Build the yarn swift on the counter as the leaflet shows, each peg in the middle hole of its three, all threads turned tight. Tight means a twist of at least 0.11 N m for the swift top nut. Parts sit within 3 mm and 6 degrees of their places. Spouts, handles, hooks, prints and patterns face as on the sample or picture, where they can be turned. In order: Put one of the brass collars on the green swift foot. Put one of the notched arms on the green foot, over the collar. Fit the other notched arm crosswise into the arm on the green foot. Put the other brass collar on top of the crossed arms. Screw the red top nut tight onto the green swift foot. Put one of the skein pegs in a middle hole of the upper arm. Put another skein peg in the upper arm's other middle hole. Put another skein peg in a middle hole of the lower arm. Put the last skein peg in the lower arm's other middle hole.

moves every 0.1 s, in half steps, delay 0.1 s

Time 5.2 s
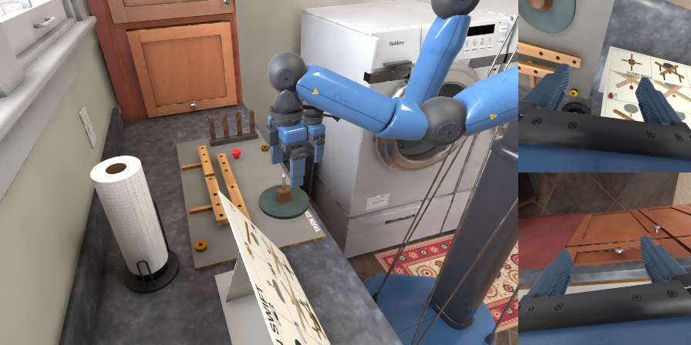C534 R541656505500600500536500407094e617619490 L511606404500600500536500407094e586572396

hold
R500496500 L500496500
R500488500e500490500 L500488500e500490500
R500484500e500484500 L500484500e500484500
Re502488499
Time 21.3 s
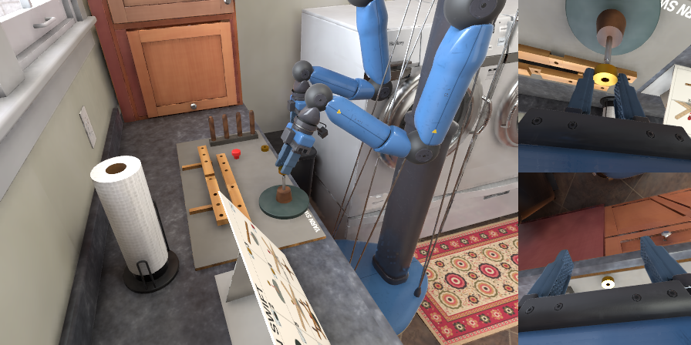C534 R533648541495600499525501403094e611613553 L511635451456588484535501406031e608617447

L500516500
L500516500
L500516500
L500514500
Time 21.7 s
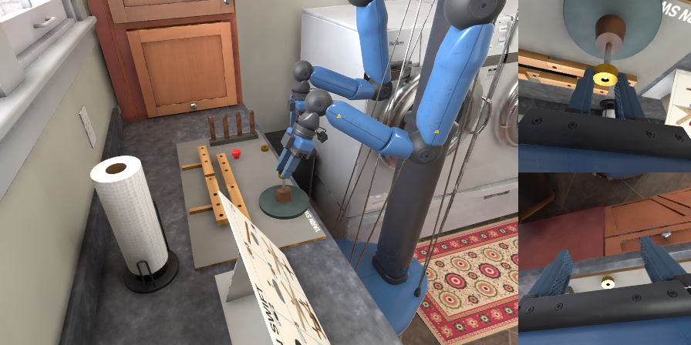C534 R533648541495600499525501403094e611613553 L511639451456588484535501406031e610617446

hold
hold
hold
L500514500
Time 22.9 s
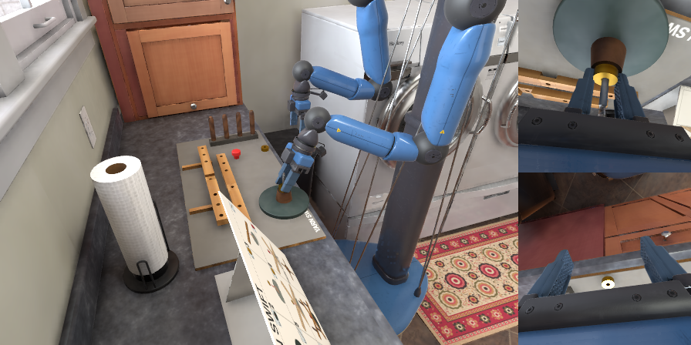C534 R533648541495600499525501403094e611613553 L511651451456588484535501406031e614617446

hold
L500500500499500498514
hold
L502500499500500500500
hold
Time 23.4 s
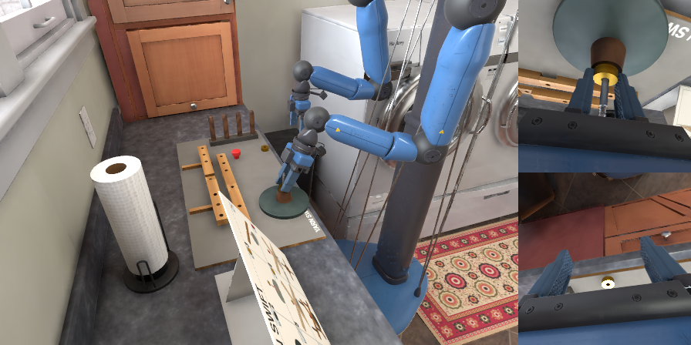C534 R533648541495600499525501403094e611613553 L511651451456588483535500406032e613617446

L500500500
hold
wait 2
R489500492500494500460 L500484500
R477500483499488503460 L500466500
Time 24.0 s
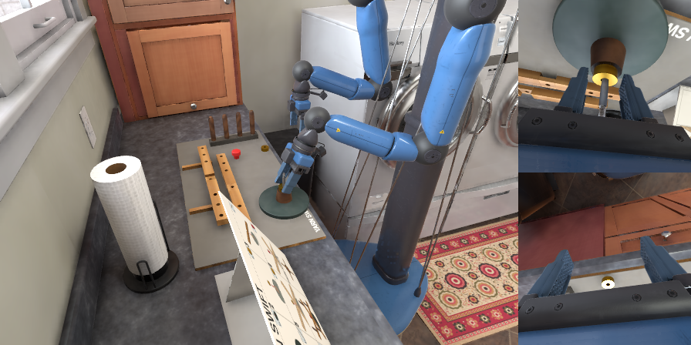C534 R533648541495600499525501403094e611613553 L511651451456588484535500406045e613617446

R460500471497480504460 L500446500
R446498463498472505500 L503430496
R438498456498466505500 L515426481502498495500
R435500451497464506465 L534436462503496489500
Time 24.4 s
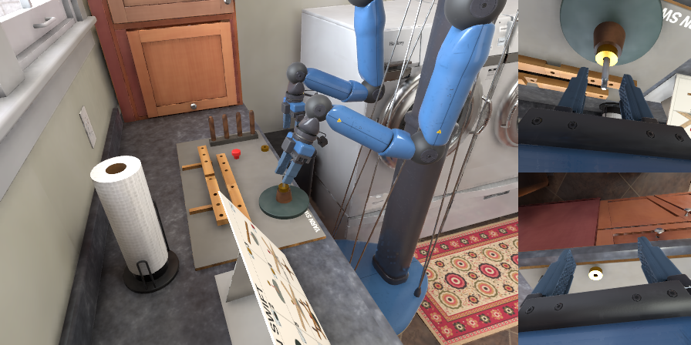C534 R525648535493600498539501408080e603615553 L512640450456588484535500406045e611617446

R433500450495464507500 L553462442503494489500
R435498451494464506500 L566492429503494489500
R437498450494464506500 L572510423504494486500
R435498451495464507500 L571518424504496486500
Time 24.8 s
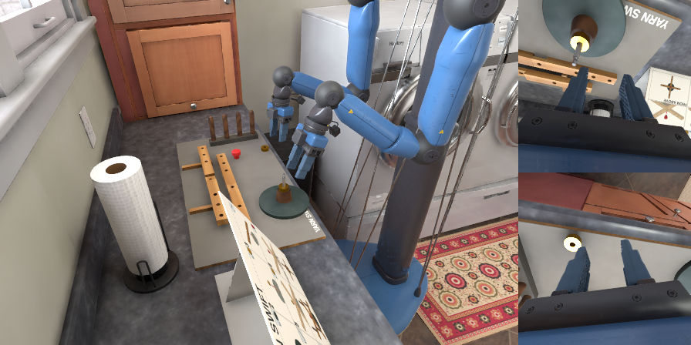C534 R510648524490599492563500422045e588617550 L522632439463592485538500408045e613617445

R433500452496464505500 L569526425502496487500
R433500452495464503500 L569530425502494487500
R433500450493464504500 L568532428504494486500
R435500451494464506500 L568534428504494486500
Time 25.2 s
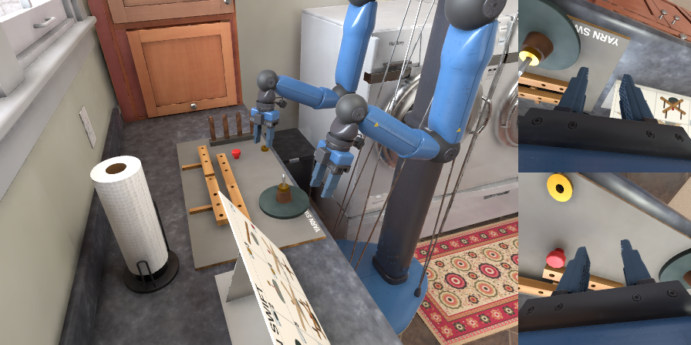C534 R497648515490599487580500440045e573617545 L536636425472595487541499409045e622617447

R437500450493464504500 L568536428503494489500
R437498450493464504500 L568536428503494489500
R435498451493464504500 L567534426504494486500
R436500452492466502500 L568534428504496486500
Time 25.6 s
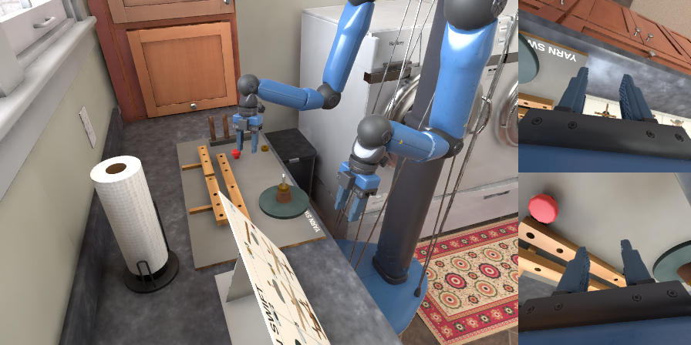C534 R481648502493597478595500468045e558613540 L552644407481598490545499411045e626616452

R438502451494466501500 L567534426504496486500
R437502450494464501500 L567532426504494486500
R437502450492464502500 L563528430503494489500
R438502451492464502500 L558524438503496489500
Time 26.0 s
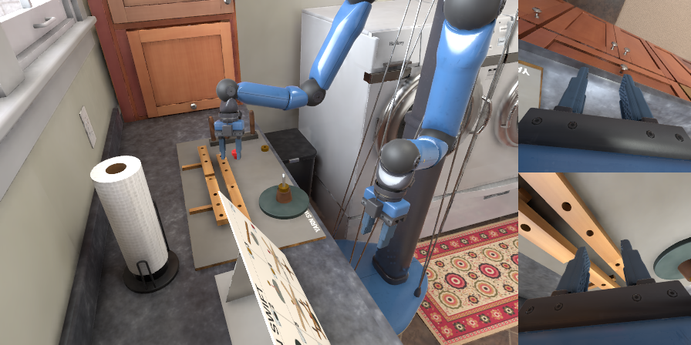C534 R467649491499596472600500494045e542606534 L567651391491599494548499412045e621617453

R443504456493466499500 L544514451502496490500
R445506461495470498500 L531508468501498493500
R460508471496478500500 L516504483
R477508483496486502500
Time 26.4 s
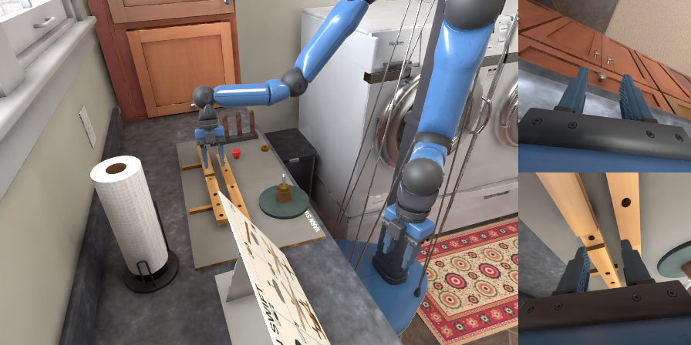C534 R454650481507594468598499520045e525593527 L577655380497600496550498413045e617617450

R492506493498492501500
hold
R501500502
hold
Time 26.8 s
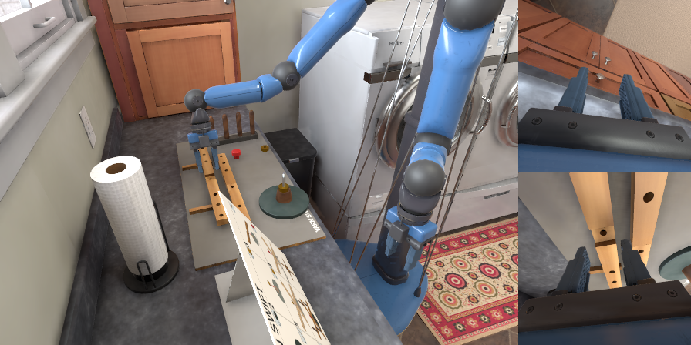C534 R451651479509594467596500528045e520588525 L577655380498600496550497413045e617617449

hold
R500512500
R500524500
R500532500
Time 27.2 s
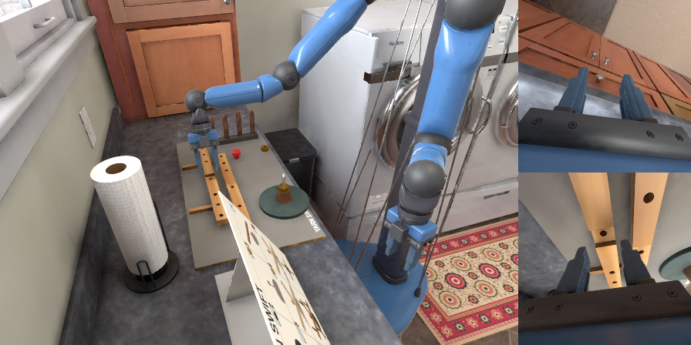C534 R451653479509594467596500527045e520588525 L577655380498600496550497413045e617617449

R502534499
R502532499
R500526500
R501514502
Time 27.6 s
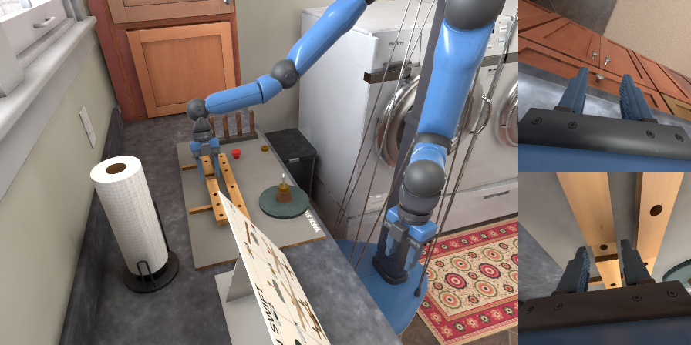C534 R451660479509594467596500527045e518586525 L577655380498600496550497413045e617617449

R501504502
hold
hold
R500500500500500500460
R500500500500500500460
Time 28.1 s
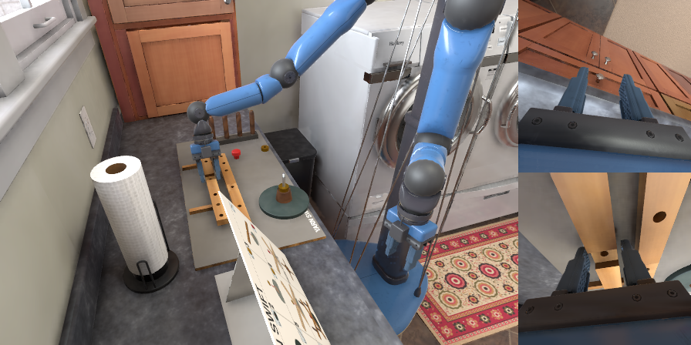C534 R451662479509594467596500527045e518585525 L577655380498600496550497413045e617617449

R500498500500500500460
R500498500500500500462
hold
hold
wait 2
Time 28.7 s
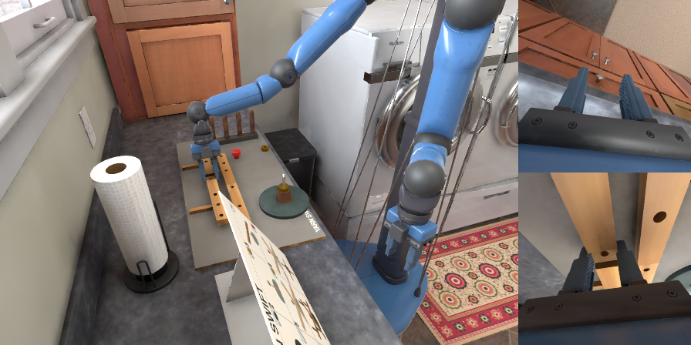C534 R451662479509594467596500527034e518585525 L577655380498600496550497413045e617617449

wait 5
R500498500
hold
hold
R500480500
R505464497
R527458488
R557456474500498500500
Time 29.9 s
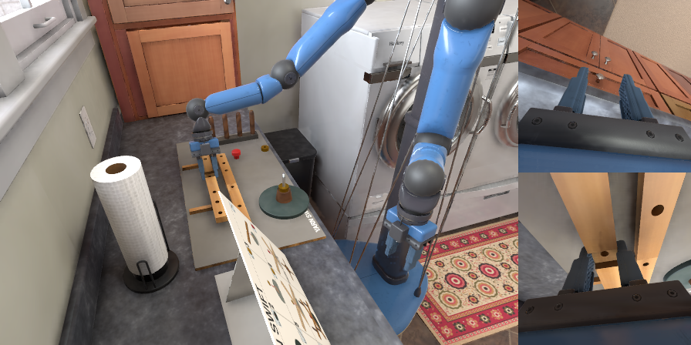C534 R451658478509594467596500527034e519587525 L577655380498600496550497413045e617617449

R579456465500496500500
R590456461499496498500
R596458458499496498500
R595458457499494498500
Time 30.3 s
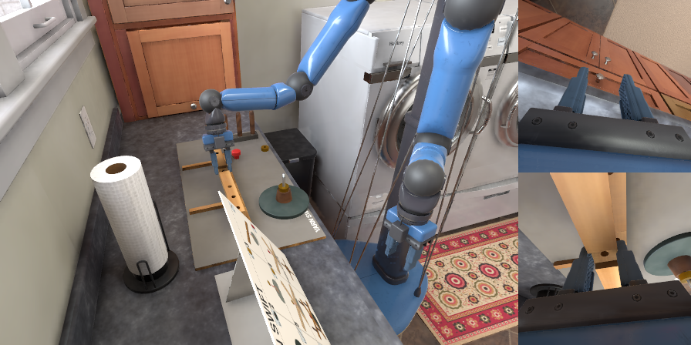C534 R466649472509594468596500529034e533599525 L577655380498600496550497413045e617617449

R595460457
R595460457499496498500
R595460457500496500500
R595462457500496500500
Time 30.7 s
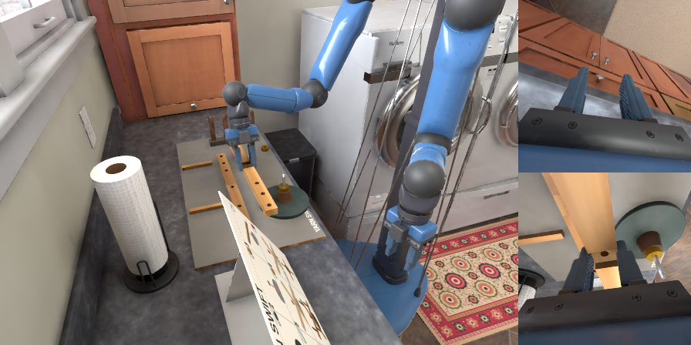C534 R487640462510594468595500531034e546605524 L577655380498600496550497413045e617617449

R593470457499494498500
R585480459
R564492471
R542504480499498498500
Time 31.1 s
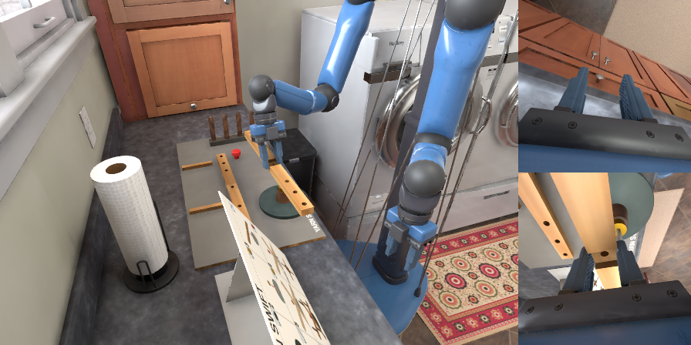C534 R507634453511594468594500534034e555609522 L577655380498600496550497413045e617617449

R519504490
hold
R500498500
hold
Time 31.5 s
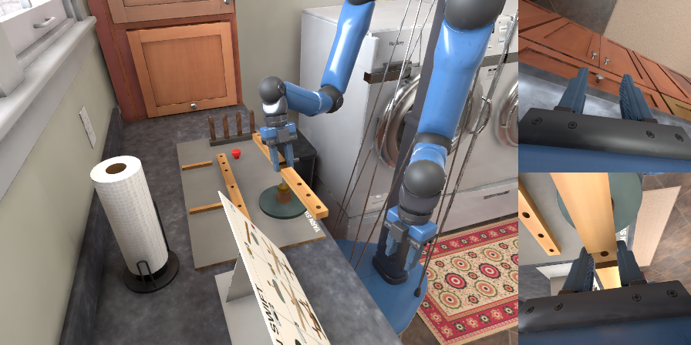C534 R513634451512594468594500535034e557609522 L577655380498600496550497413045e617617449

R502500499
R503504501
R501508502
R499512503
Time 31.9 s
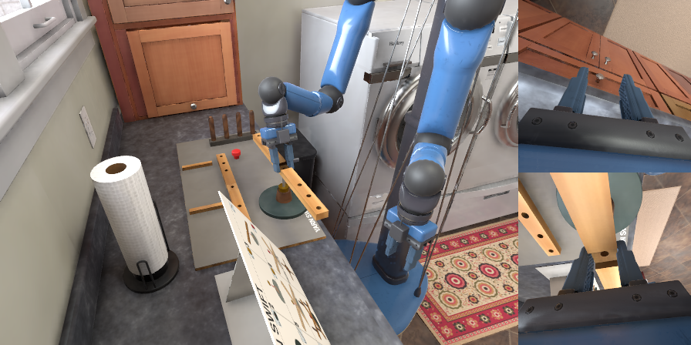C534 R513635451512594468594500535034e557610522 L577655380498600496550497413045e617617449

R500514500
R500516500
R500516500501500502500
R501514502
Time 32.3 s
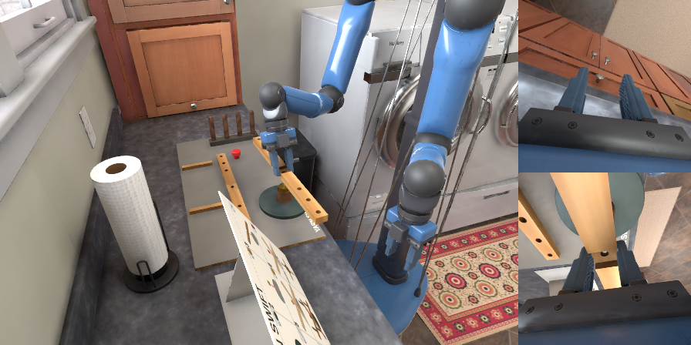C534 R513638451512594468594500535034e558610523 L577655380498600496550497413045e617617449

R500512500
R500508500
hold
hold
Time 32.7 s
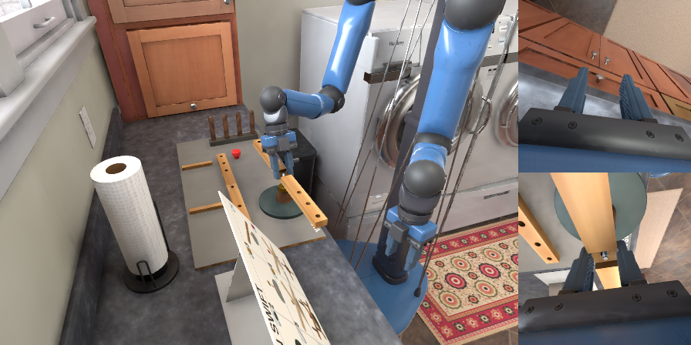C534 R513641451512594468594500535034e559610524 L577655380498600496550497413045e617617449

hold
R500508500
R499518498
R498524496
R498526496
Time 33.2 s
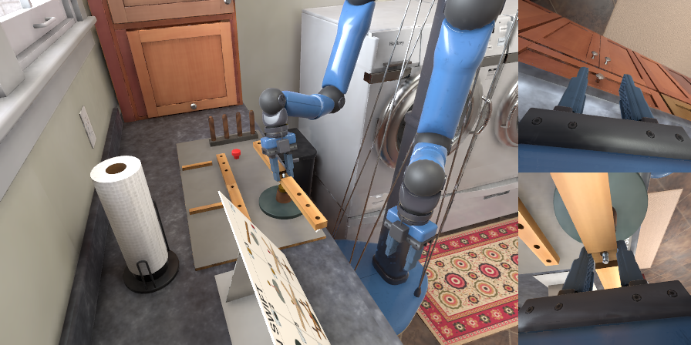C534 R513643451512594469594500535034e559611524 L577655380498600496550497413045e617617449

R498524496
R498516496
R498508496
hold
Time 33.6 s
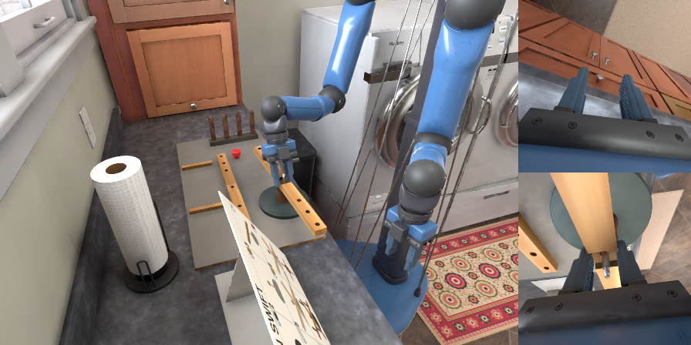C534 R513648451512594469594500535034e560611525 L577655380498600496550497413045e617617449

R498500496498500501500
hold
R498500496500500500510
hold
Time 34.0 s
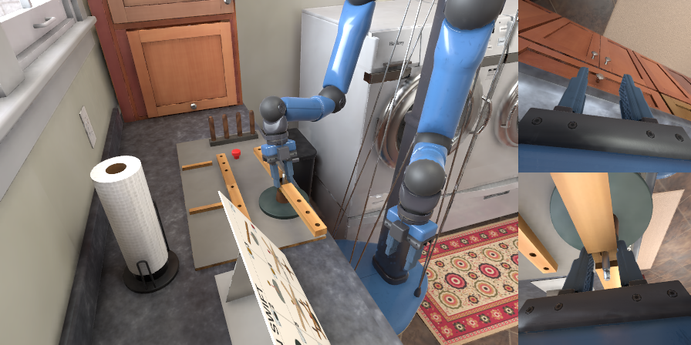C534 R513649451512594468594500535034e560611525 L577655380498600496550497413045e617617449

hold
hold
hold
hold
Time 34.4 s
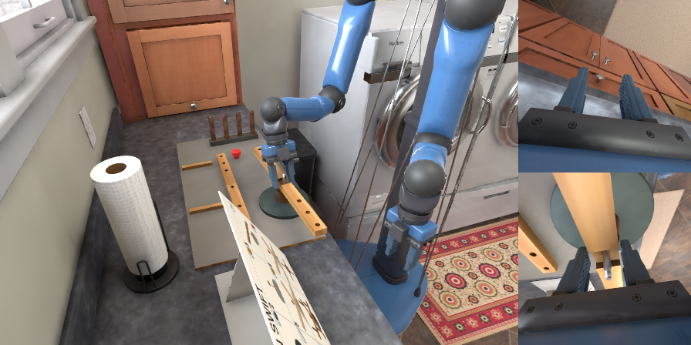C534 R512649450512594468594500535044e560611524 L577655380498600496550497413045e617617449

hold
hold
hold
hold
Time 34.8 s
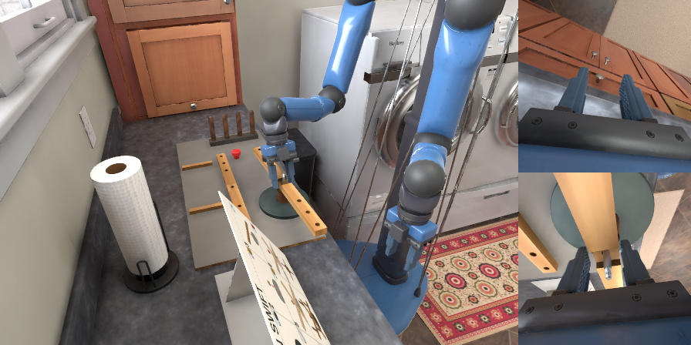C534 R513649450512594468594500535044e560611524 L577655380498600496550497413045e617617449

R501500502
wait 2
R500500500
hold
R500496500
R500484500
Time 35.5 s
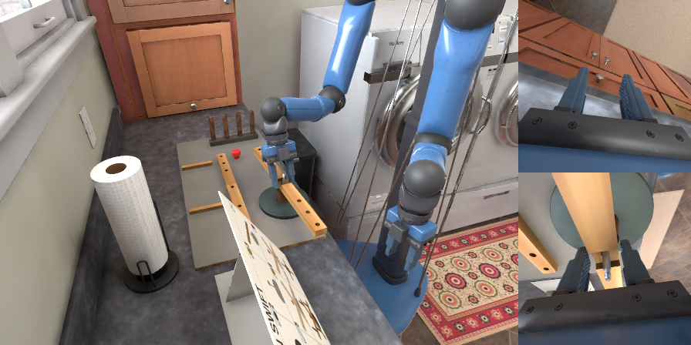C534 R513649450512594468594500535044e560611525 L577655380498600496550497413045e617617449

R500466500
R498442501
R492428502500502500500
R462440509500504500500
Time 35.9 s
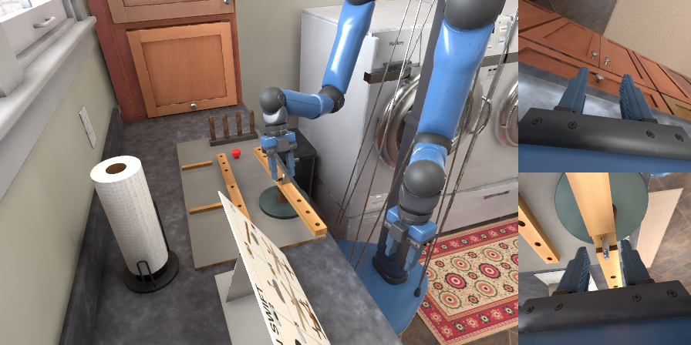C534 R512641450512594468594500535044e559610523 L577655380498600496550497413045e617617449

R431468514500504500500
R414508516500504500500
R410542518500504500500
R413558519500504500500
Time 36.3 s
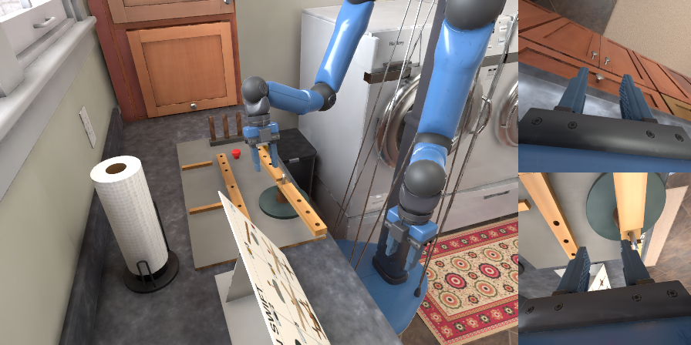C534 R497636453511594468595500532044e550606520 L577655380498600496550497413045e617617449

R416562517500506500500
R423560516
R431556514499504503500
R449544511499504503500
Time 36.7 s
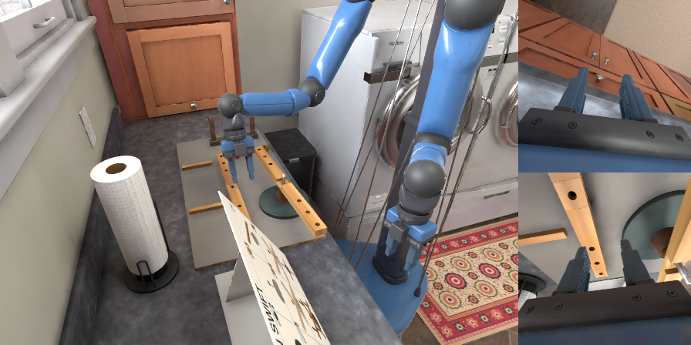C534 R480649457511594468596499529044e541602520 L577655380498600496550497413045e617617449

R467532506
R484518504
hold
hold
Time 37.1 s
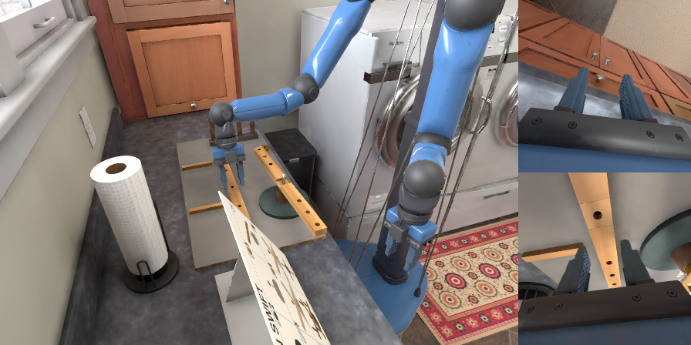C534 R473655458510594467596500528044e536598519 L577655380498600496550497413045e617617449

R502498499500502500500
hold
hold
hold
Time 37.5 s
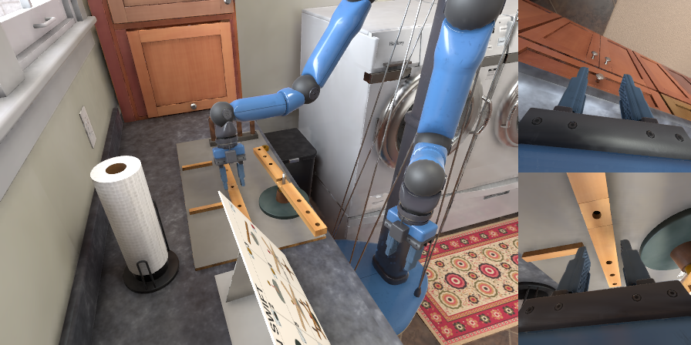C534 R473655458509594467596500527044e536599520 L577655380498600496550497413045e617617449

hold
R500510500
R500522500
R500532500
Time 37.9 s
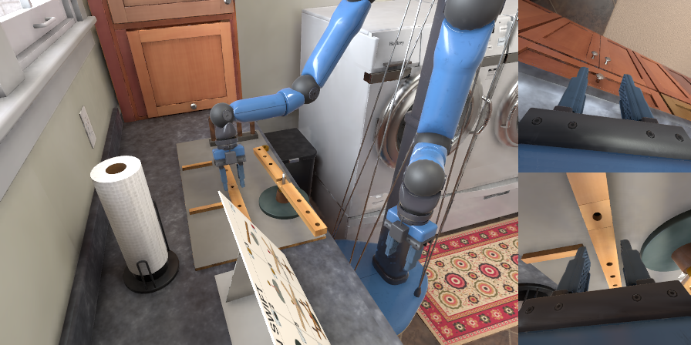C534 R473656458509594467596500527044e536599519 L577655380498600496550497413045e617617449

R500536500
R500532500
R500526500
R501514502
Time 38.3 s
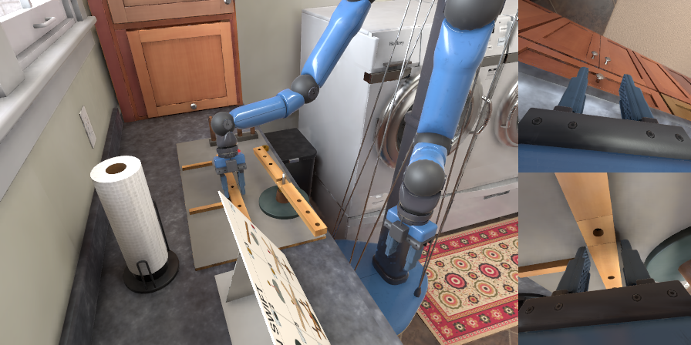C534 R473663458509594467596500527044e535598519 L577655380498600496550497413045e617617449

R501504502
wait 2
R500498500500500500460
R500500500500500500460
R500500500500500500460
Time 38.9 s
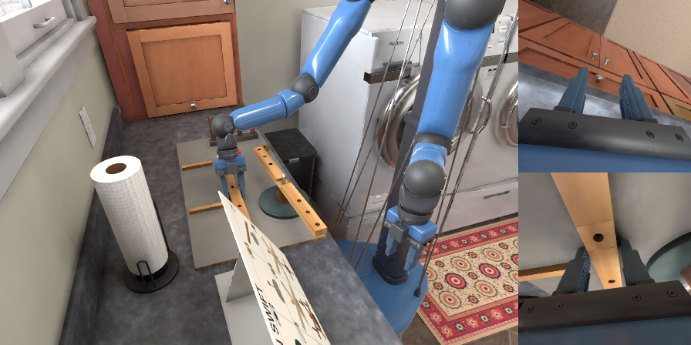C534 R473665458509594467596500527044e535598519 L577655380498600496550497413045e617617449

hold
R500498500500500500460
hold
hold
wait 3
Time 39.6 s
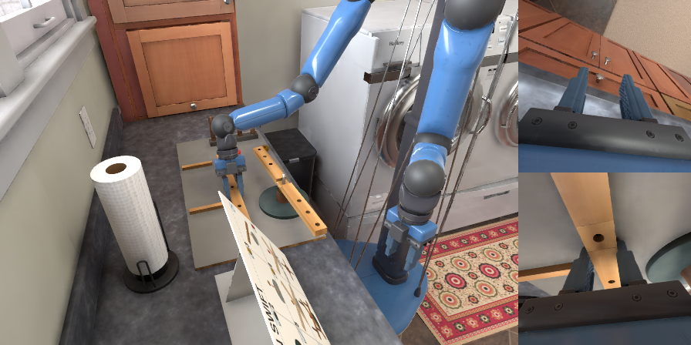C534 R473665458509594467596500527033e535598519 L577655380498600496550497413045e617617449

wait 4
R502482499
R502462499
R504440500
R506424499
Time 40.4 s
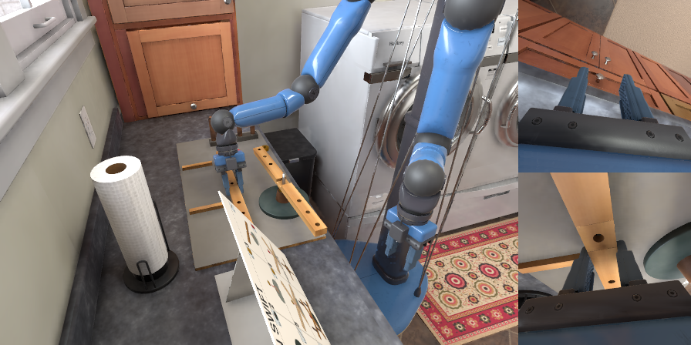C534 R473660458509594467596500527033e536598519 L577655380498600496550497413045e617617449

R513424495500508500500
R519432492500520500500
R519452492500528500500
R517466493500532500500
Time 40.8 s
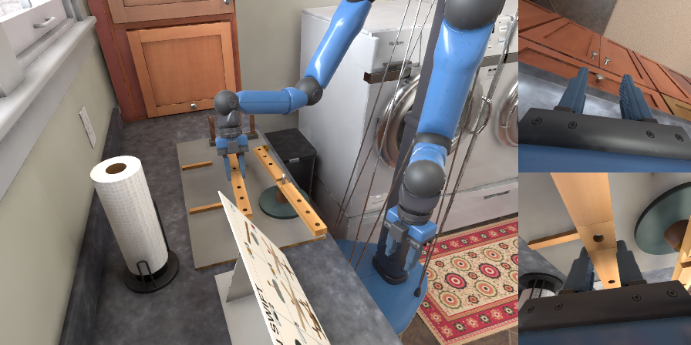C534 R476644457505594466599501517033e539601520 L577655380498600496550497413045e617617449

R519474492499534498500
R519476492500536500500
R520480491500534500500
R522480491500534500500
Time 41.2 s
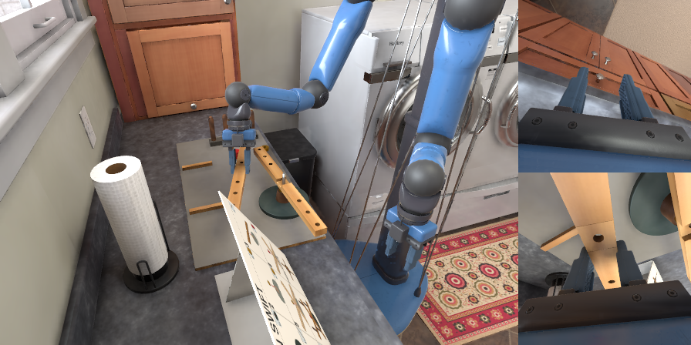C534 R480639456497594466600500493033e544604521 L577655380498600496550497413045e617617449

R523482492500534500500
R525482491500534500500
R527486490502536499500
R527488490502536499500
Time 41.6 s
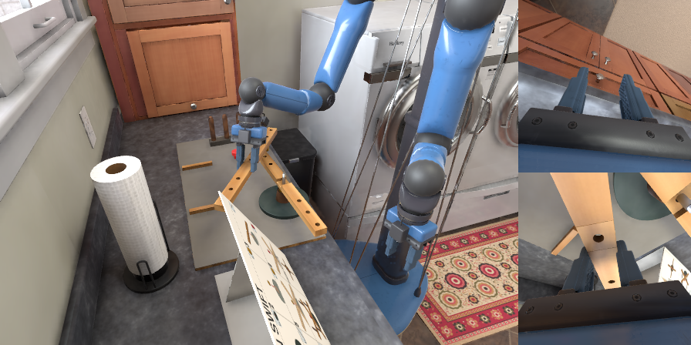C534 R485635453487594468593500463033e550606521 L577655380498600496550497413045e617617449

R528488492500534500500
R528490492500534500500
R528492492500534500500
R529492491500534500500
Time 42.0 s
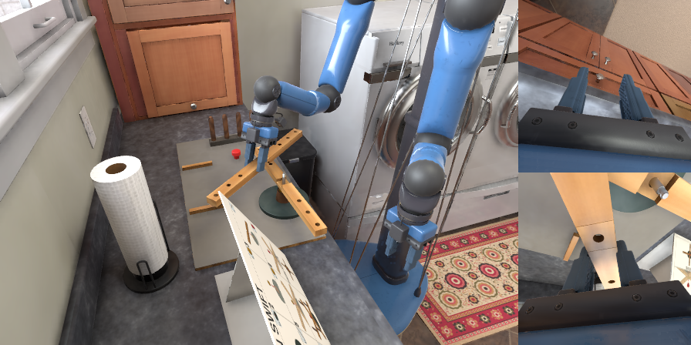C534 R491633451479594473580500439033e555608520 L577655380498600496550497413045e617617449

R529494491499534498500
R529496491499534498500
R529496491500534500500
R529498491502534499500
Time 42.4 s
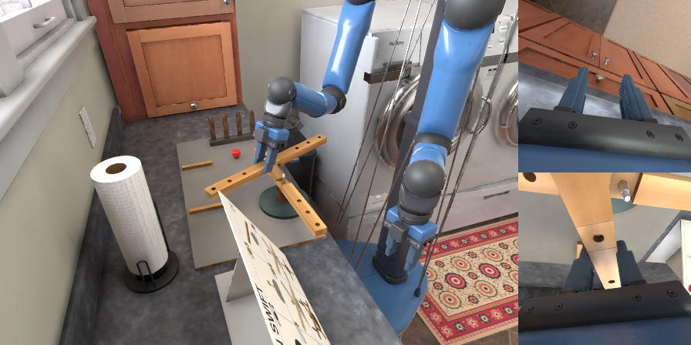C534 R497632449473594479561500420033e559609519 L577655380498600496550497413045e617617449

R526502493502530499500
R520504496500526500500
R516508496500522500500
R511508499500516500500
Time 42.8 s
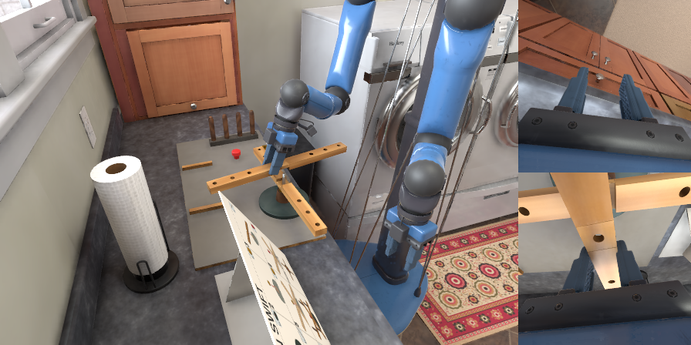C534 R502633448468594486541500409033e562609517 L577655380498600496550497413045e617617449

R504504500499508498500
hold
hold
hold
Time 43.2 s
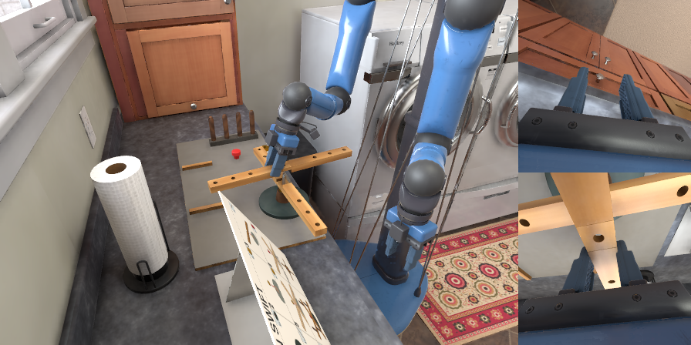C534 R503634448468594488536500407033e562609517 L577655380498600496550497413045e617617449

R502506499
R502516499
R503520501500502500500
R501520502
R501520502
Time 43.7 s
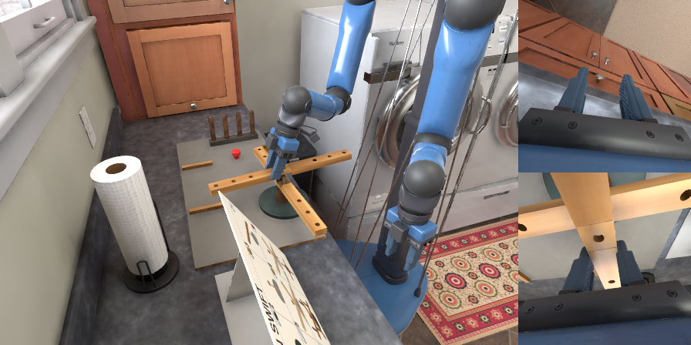C534 R503637448468594488535500406033e563610518 L577655380498600496550497413045e617617449

R500520500
R500520500
R500516500
hold
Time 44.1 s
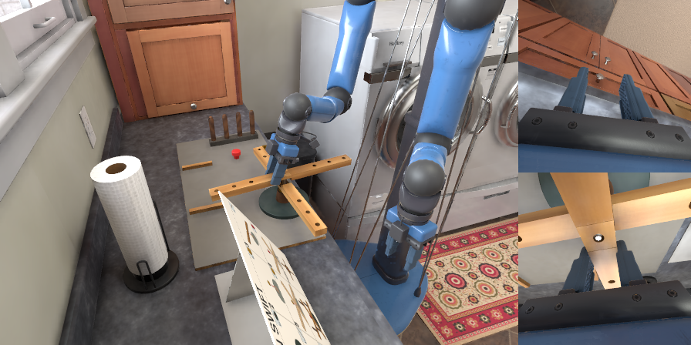C534 R503642448468594488535500406033e564610519 L577655380498600496550497413045e617617449

R503500501
hold
hold
R499504498
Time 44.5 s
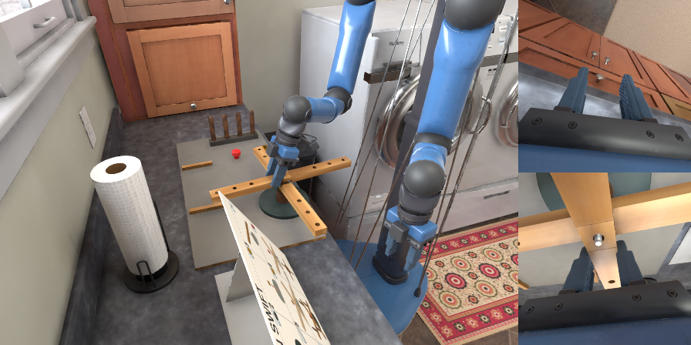C534 R504643448468594488535500406033e564610519 L577655380498600496550497413045e617617449

R498508496
R498510496
R499512498
R500516500
